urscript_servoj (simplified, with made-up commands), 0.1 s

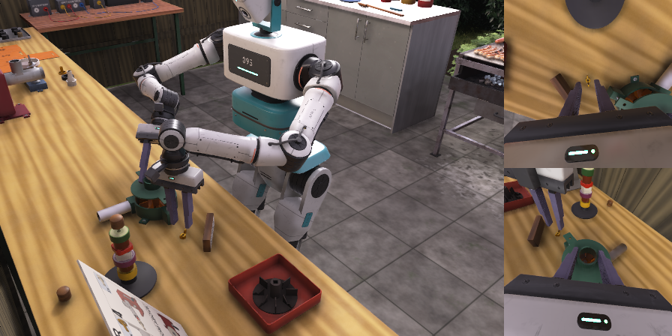R joints 67 28 -76 108 -140 59 42, 552 40 100, 58 49 -65, 65 -76 0, 48. L joints 69 27 -57 72 -116 105 63, 566 211 60, 0 0 -100, 46 -89 0, 32. Torso joints 366. Base. Camera 1023 1011 792, -56 -63 -53, -75 66 0
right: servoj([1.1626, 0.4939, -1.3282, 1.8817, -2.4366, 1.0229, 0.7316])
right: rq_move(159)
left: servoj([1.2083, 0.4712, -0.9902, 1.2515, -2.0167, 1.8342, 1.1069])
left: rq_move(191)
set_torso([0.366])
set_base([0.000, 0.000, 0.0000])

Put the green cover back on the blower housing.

right: servoj([1.1432, 0.4889, -1.3384, 1.8710, -2.4544, 1.0029, 0.7239])
right: rq_move(179)
